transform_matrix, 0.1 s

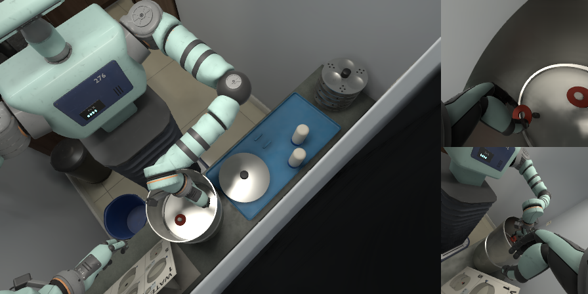R 429 -220 379, 0 0 -100, -17 99 0, 24, tips 13 21 104, 18 58 105, 3 58 106. L 436 17 222, -17 9 -98, -95 -30 13, 15, tips 14 -20 105, 13 -58 106, 5 -37 56. Base. Camera 611 15 989, -31 20 -93, 68 73 -7
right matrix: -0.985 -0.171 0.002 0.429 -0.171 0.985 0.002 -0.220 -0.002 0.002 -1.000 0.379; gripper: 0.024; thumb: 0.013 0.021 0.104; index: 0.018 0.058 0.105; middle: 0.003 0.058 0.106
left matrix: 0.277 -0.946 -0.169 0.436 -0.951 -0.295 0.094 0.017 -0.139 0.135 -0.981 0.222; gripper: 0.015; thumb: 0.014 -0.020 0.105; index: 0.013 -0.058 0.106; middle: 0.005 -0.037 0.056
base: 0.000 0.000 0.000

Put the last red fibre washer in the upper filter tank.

right matrix: -0.985 -0.171 0.002 0.429 -0.171 0.985 0.002 -0.220 -0.002 0.001 -1.000 0.379; thumb: 0.013 0.022 0.104
left matrix: 0.277 -0.946 -0.169 0.435 -0.951 -0.295 0.094 0.014 -0.139 0.135 -0.981 0.208; gripper: 0.000; thumb: 0.015 -0.025 0.104; index: 0.013 -0.054 0.105
